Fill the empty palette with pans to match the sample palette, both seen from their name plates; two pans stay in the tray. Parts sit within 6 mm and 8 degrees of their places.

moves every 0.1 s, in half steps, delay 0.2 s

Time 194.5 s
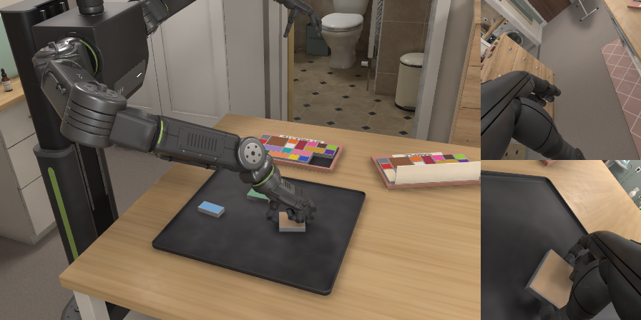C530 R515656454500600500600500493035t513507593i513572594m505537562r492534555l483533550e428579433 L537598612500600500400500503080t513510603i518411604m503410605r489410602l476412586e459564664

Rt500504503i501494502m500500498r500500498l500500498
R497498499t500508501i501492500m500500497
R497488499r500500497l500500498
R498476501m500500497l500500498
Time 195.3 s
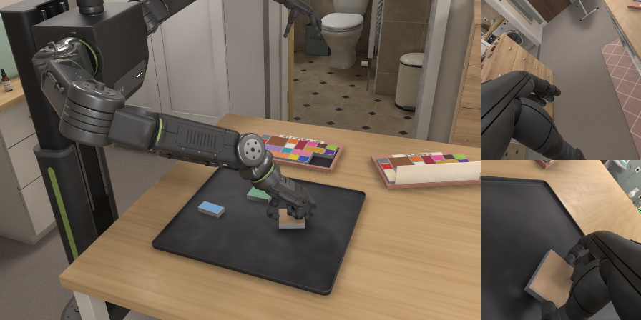C530 R515652455500600500600500493034t513507595i513571595m505537558r492534551l482533547e428577433 L537598612500600501400500503080t513510603i518411604m503410605r489410602l476412586e459564664

R539468601500516500500m500500498r500500498l500501498
R546482614500518500500e581488559
R548492621499518498500
R547496626499518498500m500501498r500501499l500501499
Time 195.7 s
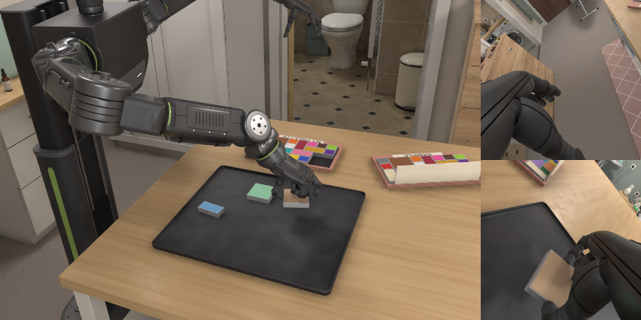C530 R520645467500600500599500486034t513507595i513571595m505537555r492533549l482534545e436574438 L537598612500600501400500503080t513510603i518411604m503410605r489410602l476412586e459564664

R546498628499518498500
R548498628499518498500
R548500628502518499500
R547500626502518499500r499501499l500500499
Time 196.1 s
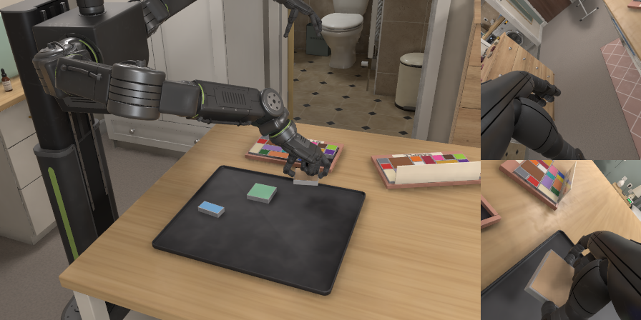C530 R528645486500600500597500476034t513507595i513571595m505538553r492534548l482535543e449574451 L538598612500600501400500503080t513510603i518411604m503410605r489410602l476412586e459564664

R543504621502518499500
R541508611499518498500
R529520587499516498500
R519528563499514498500
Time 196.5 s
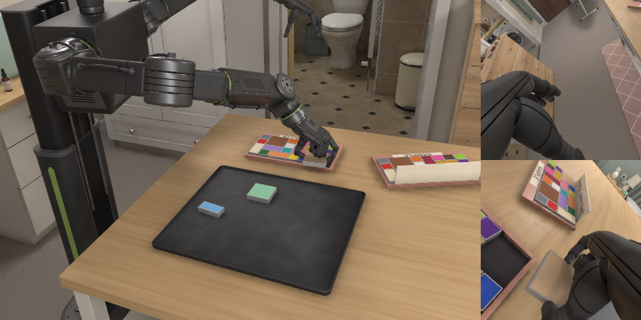C530 R536645506499600500594501467034t513507595i513571595m505538553r491535547l481535543e460577468 L538598612500600501400500503080t513510603i518411604m503410605r489410602l476412586e459564664

R511524534
hold
hold
hold
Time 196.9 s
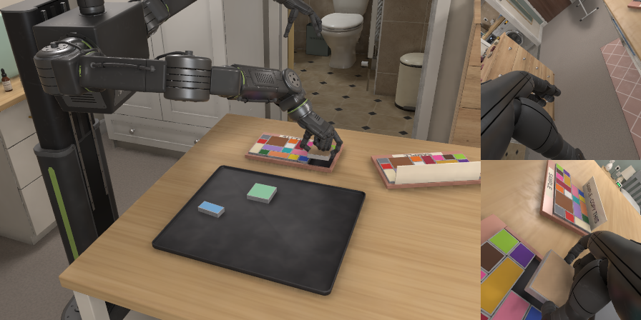C530 R540649516500600500592500460034t513507595i513571595m505538553r491535547l481535543e464581477 L538598612500600501400500503080t513510603i518411604m503410605r489410602l476412586e459564664

hold
R497510499
R497518499
R498522501
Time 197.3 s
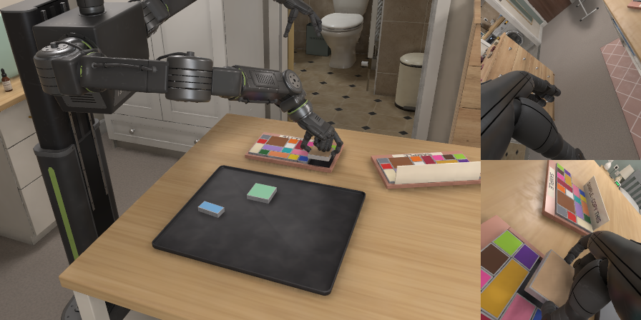C530 R540650516500600500592500460034t513507595i513571595m505538553r491535547l481535543e464581477 L537598612500600500400500503080t513510603i518411604m503410605r489410602l476412586e459564664

R497520503
R497512505
R497506503
R496504501500502500500
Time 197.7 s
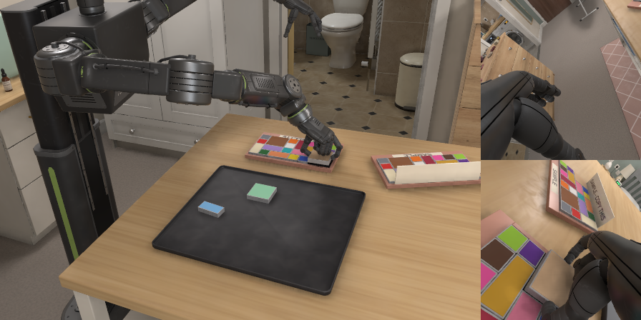C530 R540653517500600500592500460034t513507595i513571595m505538553r491535547l481535543e464583478 L538598612500600500400500503080t513510603i518411604m503410605r489410602l476412586e459564664

hold
R497504499
Rt501505500i500494500r500501500
R497502499t500502500i500498500
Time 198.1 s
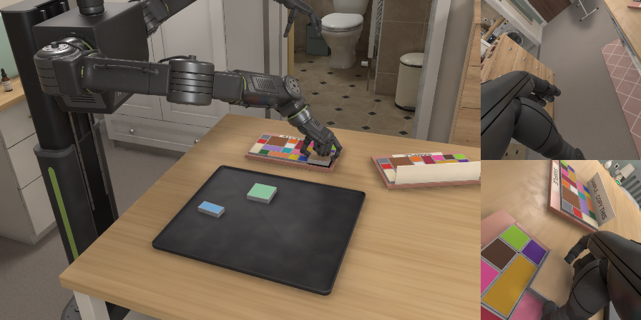C530 R540653517500600500591500459034t512508594i513571594m505538553r491535547l481535543e465583478 L537598612500600500400500503080t513510603i518411604m503410605r489410602l476412586e459564664

R497500499t500499501i500500501r500499500
R497496499t500499502i500501502r500499500
R497494499t500498503i500501503
R497494499t500498503i500501502
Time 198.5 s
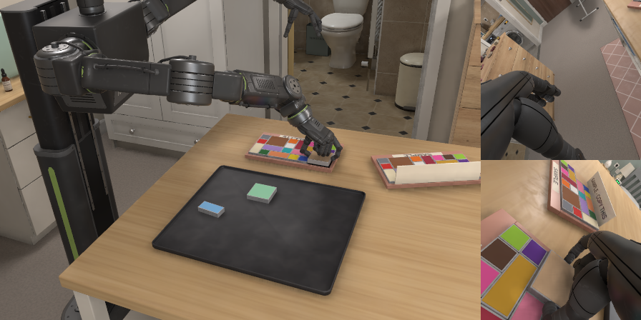C530 R540653517500600500591500459036t512507595i513573596m505538553r491535547l481535543e465583479 L538598612500600500400500503080t513510603i518411604m503410605r489410602l476412586e459564664

hold
Rt500498502
hold
Rt500498501
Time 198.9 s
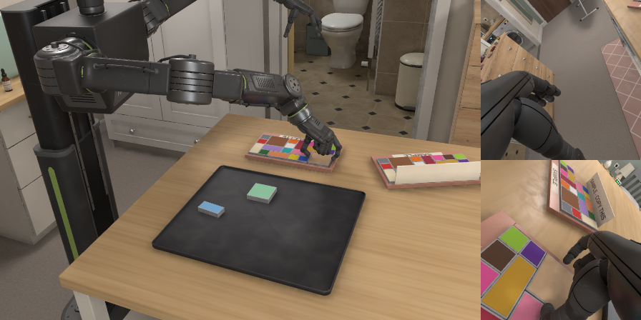C530 R540652517500600500591500459037t512506598i512574598m505538553r491535547l481535543e465583478 L537598612500600500400500503080t513510603i518411604m503410605r489410602l476412586e459564664

hold
R497500499t501498500
R497492499t501498500
R495480497
R486460496i500500501
R472440496t500500499i500501500m500499504r500499503l500500502
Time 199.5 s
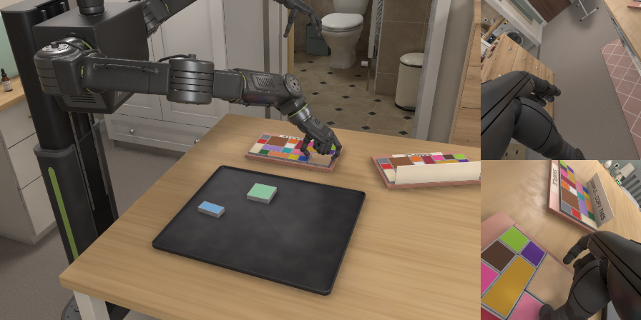C530 R540651517500600500591500459039t512504598i512574598m505538553r491535547l481535543e464582478 L538598612500600500400500503080t513510603i518411604m503410605r489410602l476412586e459564664

R448426493t500500499i500501500m500500505l500499503
R426416491i500501500m500500505r500499506l501498505
R409412490502500499500t500499500m500500505l501499503e466414445
R405412490m500499504e463404455
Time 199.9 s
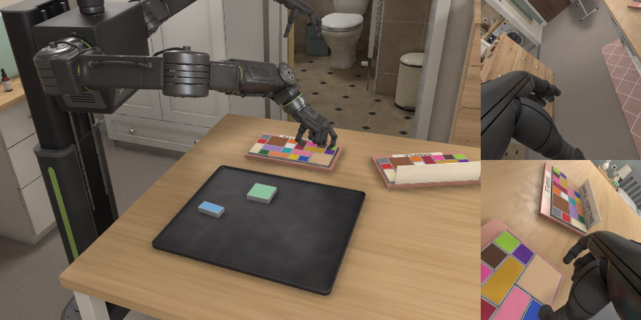C530 R534641516500600500591499459040t513504598i512575598m505537558r491534551l481534546e462575472 L538598612500600500400500503080t513510603i518411604m503410605r489410602l476412586e459564664

R413424489r500500502l500500501e463404469
R430440490m500500502l500500501e467416483
R453462491m500500501r500500502l500500501
R474480496499500503500l500500501
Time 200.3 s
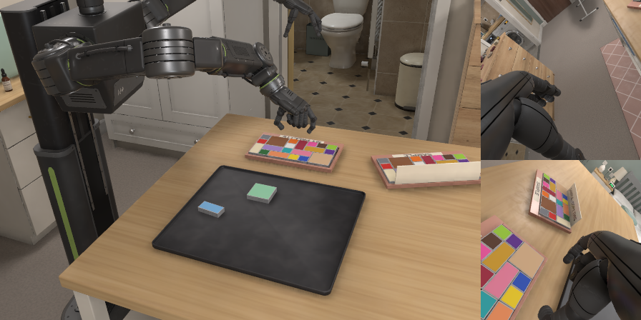C530 R520629515502600500591499459040t513503598i512575598m505536562r491533554l482533548e456560465 L537598612500600500400500503080t513510603i518411604m503410605r489410602l476412586e459564664

Rl500500501
hold
Rl501500501
hold
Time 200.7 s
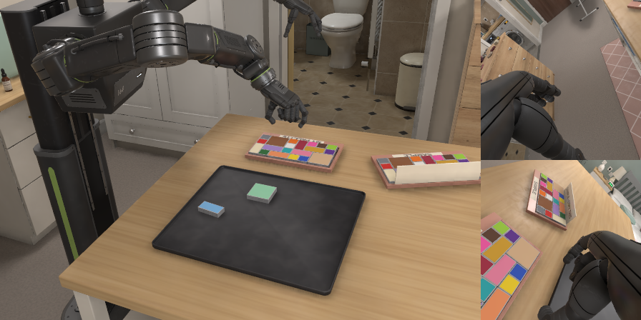C530 R517627515501600500591499459040t513503598i512575598m505537562r491533556l482533549e455557465 L538598612500600500400500503080t513510603i518411604m503410605r489410602l476412586e459564664

hold
hold
hold
hold
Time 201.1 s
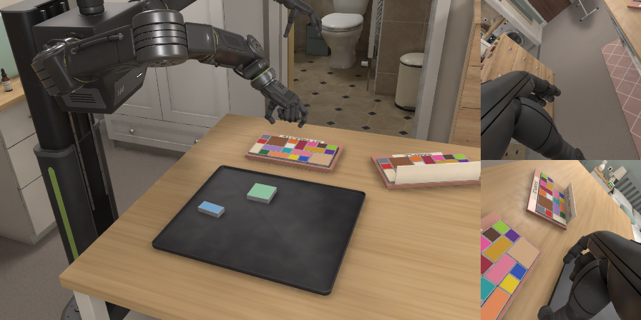C530 R517627515500600500591500459040t513503598i512575598m505537562r491533556l482533550e455556465 L537598612500600501400500503080t513510603i518411604m503410605r489410602l476412586e459564664

hold
hold
hold
hold
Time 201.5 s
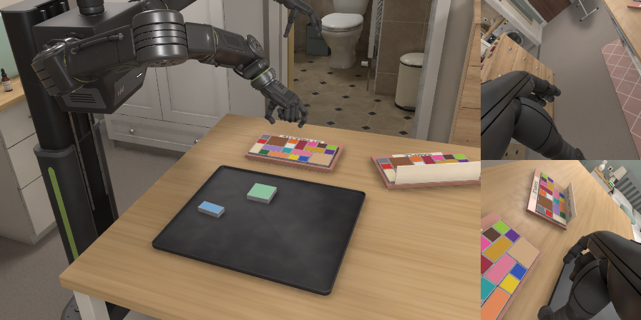C530 R517627515500600500591500459040t513503598i512575598m505537562r491533556l482533550e455557465 L538598612500600500400500503080t513510603i518411604m503410605r489410602l476412586e459564664

done
